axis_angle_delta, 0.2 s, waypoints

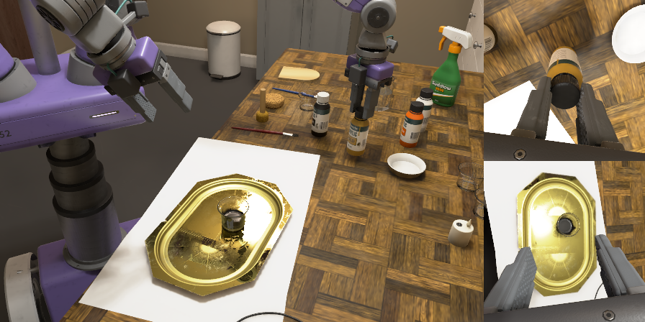R 427 170 1021, -7 52 -85, 59 71 38, 64. L 355 645 877, 0 0 -100, 98 19 0, 29. Camera 1072 19 1361, -75 33 -57, 41 91 0

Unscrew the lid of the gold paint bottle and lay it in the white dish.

right position: 0.0 3.6 -1.7; rotation: 0.61 0.50 -0.62 11.4
left position: 0.9 -2.7 2.6; rotation: 0.00 0.00 -1.00 8.0; gripper: 0.0
